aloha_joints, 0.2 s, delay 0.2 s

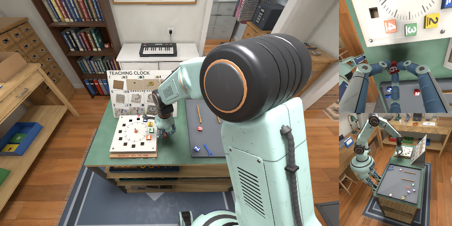R joints -28 29 106 -1 42 66, 413 236 103, -3 2 -100, 80 -59 -4, 18, tips 0 -19 146, 10 6 143, -18 10 145. Torso joints 304. Base. Head 0 50. Camera 47 210 702, 64 0 -77, 0 -100 0
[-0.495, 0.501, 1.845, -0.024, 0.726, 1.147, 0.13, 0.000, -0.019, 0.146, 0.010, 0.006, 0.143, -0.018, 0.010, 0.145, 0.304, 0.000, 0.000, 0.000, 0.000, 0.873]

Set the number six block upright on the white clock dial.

[-0.708, 0.593, 1.691, -0.017, 0.789, 1.581, 0.02, 0.000, -0.013, 0.143, 0.007, 0.006, 0.142, -0.010, 0.002, 0.141, 0.304, 0.000, 0.000, 0.000, 0.002, 0.873]
